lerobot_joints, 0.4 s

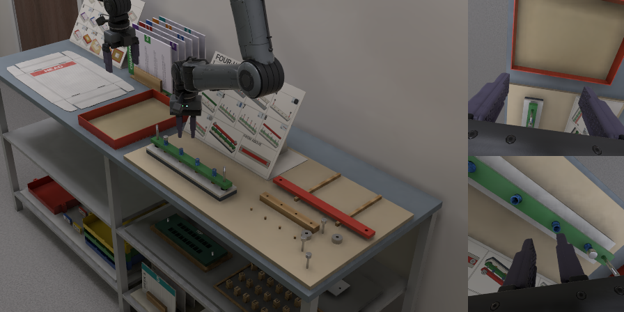R joints -4 30 -87 107 12 -76 29, 45 -46 147, 0 0 -100, -73 69 0, 30. L joints -44 78 -43 138 -4 -57 -5, 40 291 266, 0 0 -100, 100 0 0, 94. Torso joints 736. Base. Camera -1023 -1422 1145, 58 62 -53, 74 -67 2
{"right_j1.pos": -4.4, "right_j2.pos": 29.8, "right_j3.pos": -86.9, "right_j4.pos": 106.6, "right_j5.pos": 12.1, "right_j6.pos": -76.3, "right_j7.pos": 28.9, "right_grip.pos": 31, "left_j1.pos": -43.9, "left_j2.pos": 78.2, "left_j3.pos": -43.3, "left_j4.pos": 138.5, "left_j5.pos": -3.8, "left_j6.pos": -56.7, "left_j7.pos": -5.5, "left_grip.pos": 100, "t1.pos": 735.7, "forward.pos": 0.0, "left.pos": 0.0, "turn_left.pos": 0.0}

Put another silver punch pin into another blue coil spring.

{"right_j1.pos": -13.3, "right_j2.pos": 45.1, "right_j3.pos": -72.1, "right_j4.pos": 115.3, "right_j5.pos": 1.1, "right_j6.pos": -68.7, "right_j7.pos": 31.1, "right_grip.pos": 31, "left_j1.pos": -43.9, "left_j2.pos": 78.2, "left_j3.pos": -43.2, "left_j4.pos": 138.6, "left_j5.pos": -3.8, "left_j6.pos": -56.9, "left_j7.pos": -5.4, "left_grip.pos": 100, "t1.pos": 735.1, "forward.pos": 0.0, "left.pos": 0.1, "turn_left.pos": 0.0}
